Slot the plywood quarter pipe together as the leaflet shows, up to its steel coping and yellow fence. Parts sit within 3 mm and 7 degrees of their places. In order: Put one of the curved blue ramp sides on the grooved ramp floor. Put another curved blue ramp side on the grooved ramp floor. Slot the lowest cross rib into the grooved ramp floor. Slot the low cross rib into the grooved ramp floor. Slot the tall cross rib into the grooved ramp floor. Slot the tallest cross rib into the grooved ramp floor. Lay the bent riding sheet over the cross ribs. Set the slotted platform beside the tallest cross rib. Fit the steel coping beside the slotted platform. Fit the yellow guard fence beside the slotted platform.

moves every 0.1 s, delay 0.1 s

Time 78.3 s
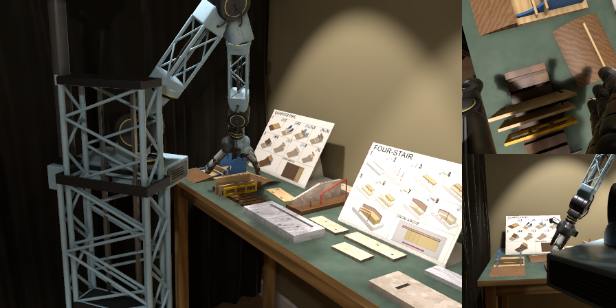C514 R504637742493588547597495522152t500399671i530598673m500598674r470598673e494477652

R509506474500484501500e506505490
R507508482500488501500e509507496
R504509491500492501500
R501507498500496500500
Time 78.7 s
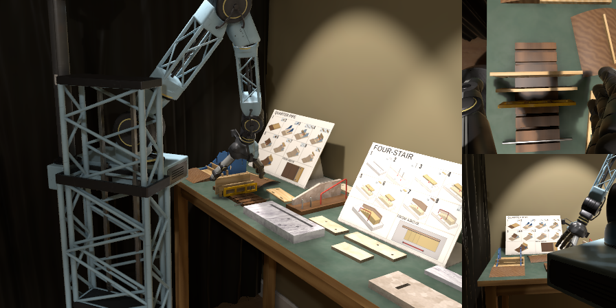C514 R508639730482587545590496544152t500399671i530598673m500598674r470598673e496479646

hold
R500500500499500500500
hold
hold
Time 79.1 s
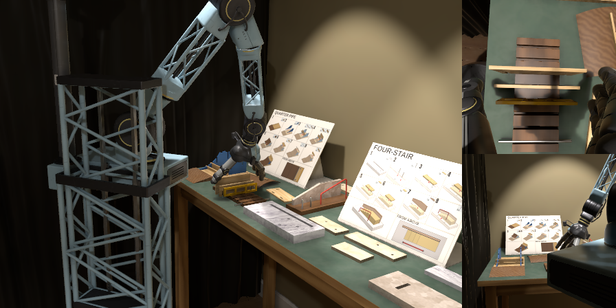C514 R508641729480587544588496547152t500399671i530598673m500598674r470598673e498480646

hold
R500505500
R499509501
R499513501
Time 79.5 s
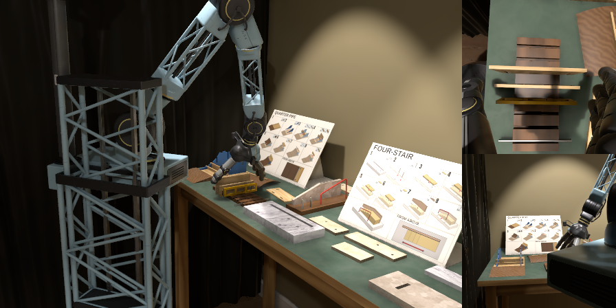C514 R508642729480588544588496547152t500399671i530598673m500598674r470598673e498480647

R499513500
R499510500
R500506500
hold
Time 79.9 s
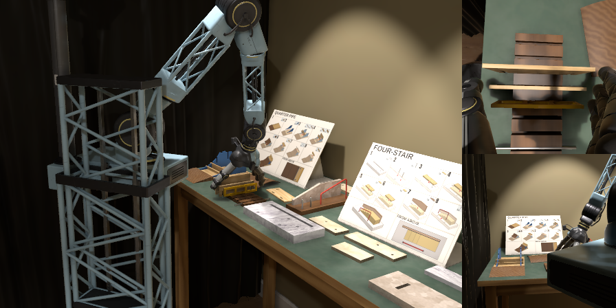C514 R508647730480588544588496547152t500399671i530598673m500598674r470598673e503484647

R500501500
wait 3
Ri500502499r500502499
Rt500502501i500508496m500498501r500508496
Rt500505503i500513493m500495503r500518490
Rt500507504i500518489m500493504r500523486
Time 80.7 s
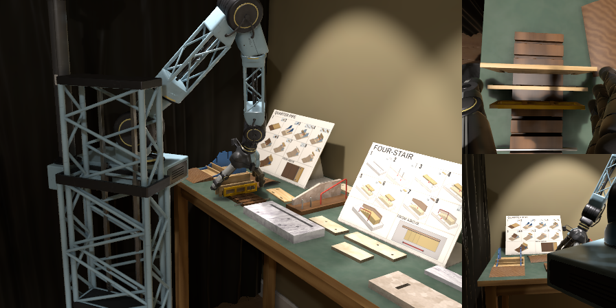C514 R508648730480588544588496547152t500399671i530601672m500598674r470600672e504485647

Rt500507504i500519487m500494504r500518488
Ri500514490m500496502r500511492
hold
hold
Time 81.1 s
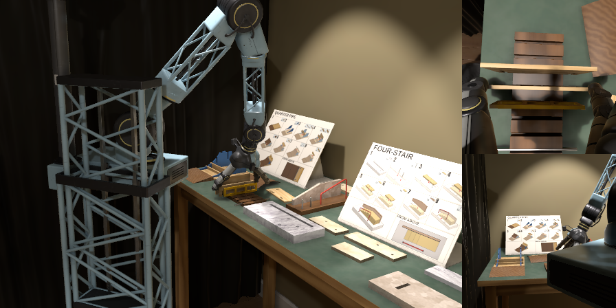C514 R508648730480588544588496547152t500406675i530622659m500592678r470623658e504485647

Rt500499500
Rt500503501i500499501m500495502r500499501
Rt500506502i500493506m500492503r500495504
R500498500r500492507
R500494500i500492506m500492503r500492507
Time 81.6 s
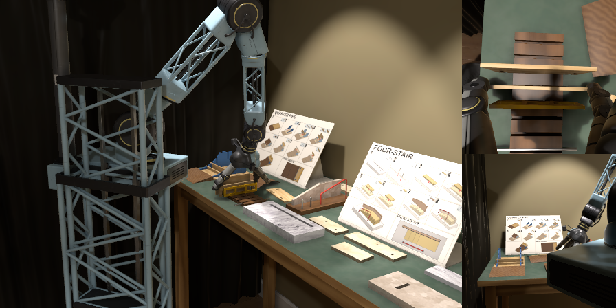C514 R508647730480588544588496547152t500408676i530621660m500590678r470622659e504485647

R500491500i500492506r500492506
R499490500i500492506r500495504
R500492500i500492505r500497502
R500496500i500493504r500496502
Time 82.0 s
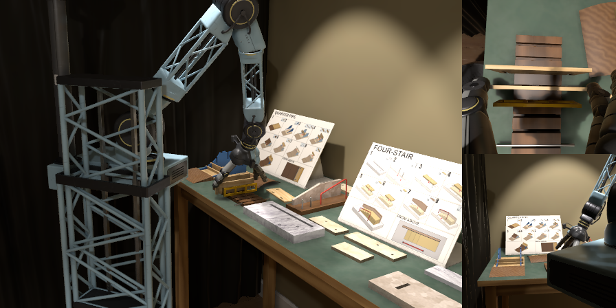C514 R508644730480588544588496547152t500408676i530612667m500590678r470614666e501482647

Ri500495503r500498501
Ri500496502r500496502
Ri500497502r500494504
R500496500
R500490500
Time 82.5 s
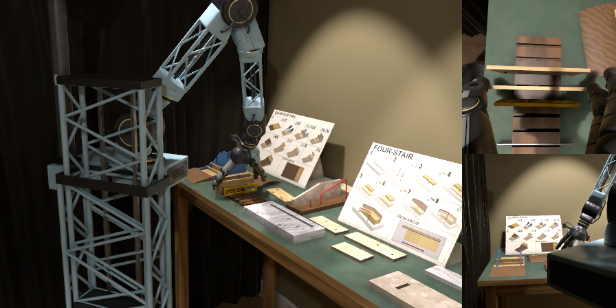C514 R508643730480588544588496547152t500408676i530605671m500589678r470609669e500482647

R500479500
R499467502500501500500
R498463507500504501500
R496469514500508501500
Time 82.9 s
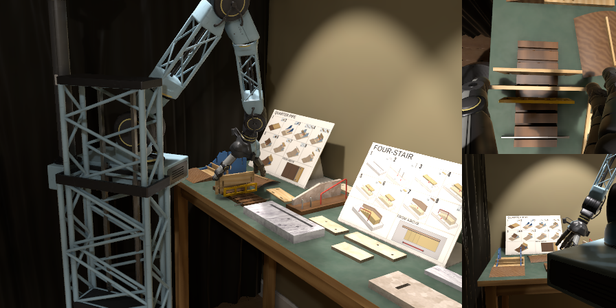C514 R508635730481588544588496547152t500408676i530604672m500589679r470605672e491475647

R495480522500512501500
R494491529500516500500
R492498533500519500500
R492500535500520500500
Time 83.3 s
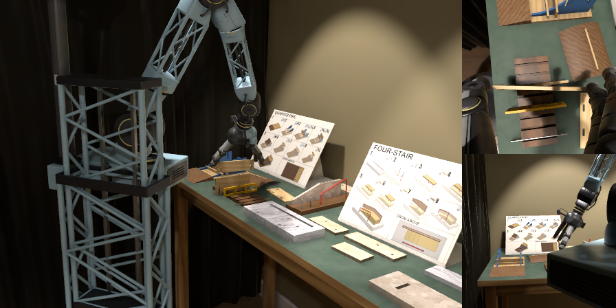C514 R506626738487588546595497532152t500408676i530604672m500589679r470605672e480468652

R492500535500520500500
R491500535500519499500
R491500534500519499500
R491500535500520499500
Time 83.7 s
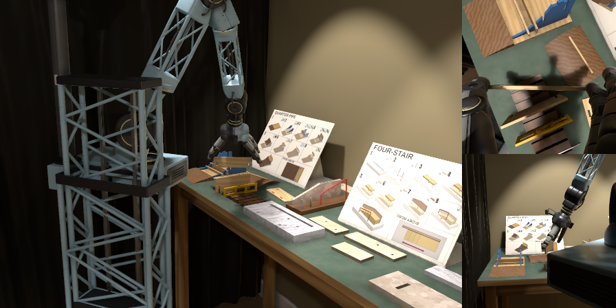C514 R503626753500588548600498504152t500408676i530604672m500589679r470605672e479468661

R492500536501520499500
R492500536500520499500e502504526
R493499535500519500500e501505528
R492499536500520500500e501506531
